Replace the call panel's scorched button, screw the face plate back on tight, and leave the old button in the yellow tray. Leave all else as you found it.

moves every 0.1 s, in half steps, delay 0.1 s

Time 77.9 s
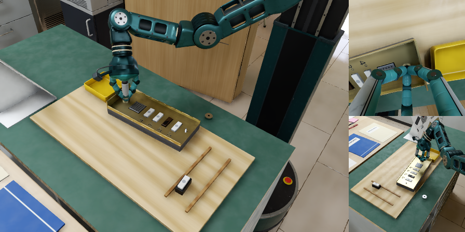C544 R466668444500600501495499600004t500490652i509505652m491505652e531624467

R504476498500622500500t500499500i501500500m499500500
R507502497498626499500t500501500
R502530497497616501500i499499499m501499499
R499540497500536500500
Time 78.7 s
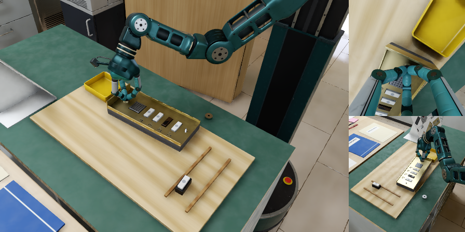C544 R466669444498600500542501591003t500491651i508505651m491505651e535629467

R503524502501380496500t500497502m498501502
R503508502499456494500t500496502i503502502
R503488502501544496500m497502502
R503478502499602497500t500496502i503502502m497502502
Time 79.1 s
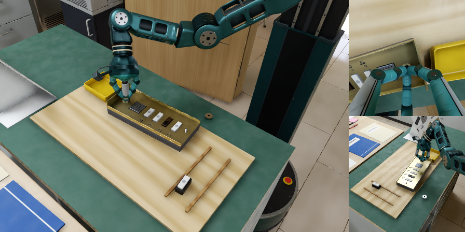C544 R466668444500600501492499600004t500490652i509505652m491505652e531623467

R504474498500620500500t500499501i501501501m499501501
R506496499500626500500t500501500i499500500
R504524498499624502500i499499499m501499499
R501540498499556502500
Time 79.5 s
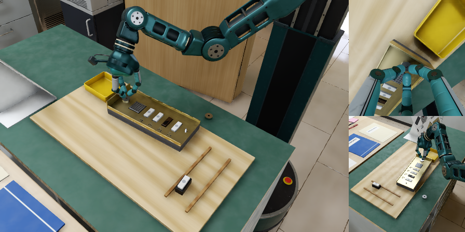C544 R467666444501600501569499572008t500487653i511506653m489506653e540634464

R499534497500458500500
R502528501502394497500
R503526502502372497500
R503526502501368496500m499501501
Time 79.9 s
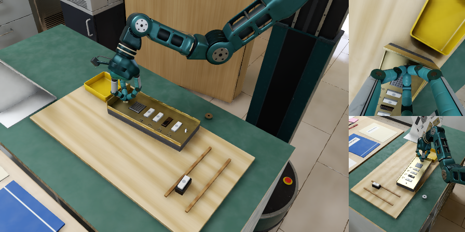C544 R466668444498600501546500589003t500490651i509505652m491505651e536629466

R502526501501372496500
R503512502501438496500t500497502i502501502m498501502
R503492502501530496500
R502478504501596496500t500496502m497502502
